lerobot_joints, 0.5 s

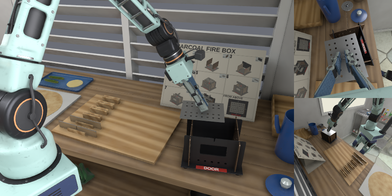R joints -20 29 -25 112 -31 27 -98, 562 -125 1014, 29 -43 -86, -83 -55 0, 13. Torso joints 415. Base. Camera -77 -544 1482, 58 63 -51, 72 -69 -4
{"j1.pos": -19.7, "j2.pos": 29.3, "j3.pos": -24.8, "j4.pos": 111.5, "j5.pos": -31.1, "j6.pos": 26.8, "j7.pos": -97.7, "grip.pos": 9, "t1.pos": 414.7, "forward.pos": 0.0, "left.pos": 0.0, "turn_left.pos": 0.0}

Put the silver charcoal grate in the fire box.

{"j1.pos": -12.4, "j2.pos": 31.3, "j3.pos": -24.1, "j4.pos": 112.2, "j5.pos": -31.7, "j6.pos": 20.5, "j7.pos": -102.0, "grip.pos": 0, "t1.pos": 414.8, "forward.pos": -0.1, "left.pos": -0.1, "turn_left.pos": 0.0}
